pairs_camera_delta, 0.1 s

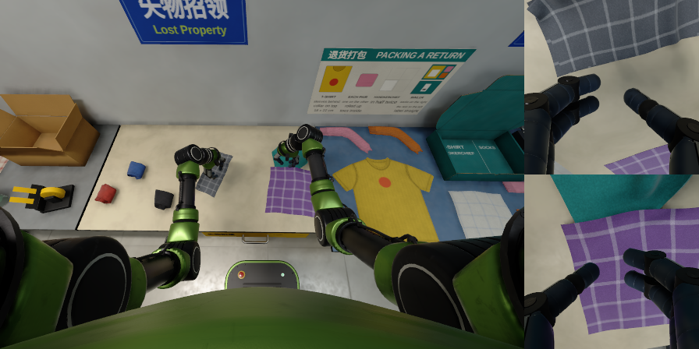R 113 -54 978, 4 43 90, 99 11 -9, 22, tips 0 -20 146, 12 19 147, -12 19 146. L -207 -15 958, 3 44 90, 62 -71 32, 22, tips 0 20 145, 12 -19 147, -12 -19 147. Base. Head 0 62. Camera 1754, 0 -47 -88

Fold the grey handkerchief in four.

R: position x=+20 y=+3 z=+8 rotation rx=+0.7 ry=-0.9 rz=-0.7 grip=-1 thumb thumb_x=+0 thumb_y=+0 thumb_z=+0 index index_x=+0 index_y=+0 index_z=+0 middle middle_x=+0 middle_y=+0 middle_z=+0 | L: position x=-18 y=-15 z=+19 rotation rx=-0.8 ry=-5.4 rz=-8.7 grip=+1 thumb thumb_x=+0 thumb_y=+0 thumb_z=+0 index index_x=+0 index_y=+0 index_z=+0 middle middle_x=+0 middle_y=+0 middle_z=+0 | base forward=+0 left=+0 turn_left=+0.0 | head pan=+0.2 tilt=+0.0
